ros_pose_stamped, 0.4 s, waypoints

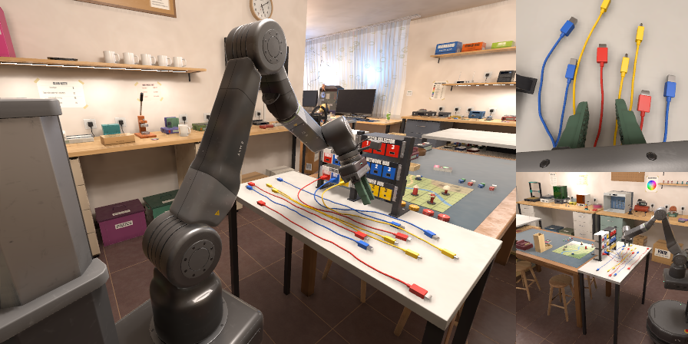R 555 -243 96, -2 -50 -87, -100 5 -1, 31. Base. Camera -196 -368 399, 78 55 -30, 58 -82 0
pose: {position: {x: 0.5553, y: -0.2432, z: 0.0958}, orientation: {x: 0.665, y: -0.700, z: 0.180, w: 0.185}}
gripper: {position: 0.0306}
base: {forward: 0.0000, left: 0.0000, turn_left: 0.000}

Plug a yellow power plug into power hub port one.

pose: {position: {x: 0.5200, y: -0.2878, z: 0.0712}, orientation: {x: 0.553, y: -0.792, z: 0.148, w: 0.213}}
base: {forward: 0.0001, left: 0.0000, turn_left: 0.000}
